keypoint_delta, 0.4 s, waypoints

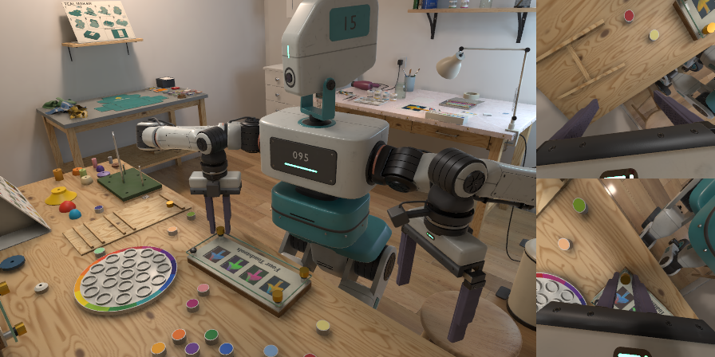R -149 562 870, 0 100 0, 100 0 -5, 30. L 270 492 500, -1 100 1, -31 -2 95, 128. Base. Camera 617, -1 43 90, 100 3 0

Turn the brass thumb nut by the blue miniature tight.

R500500500509500467490500531 L499500500 B501500500
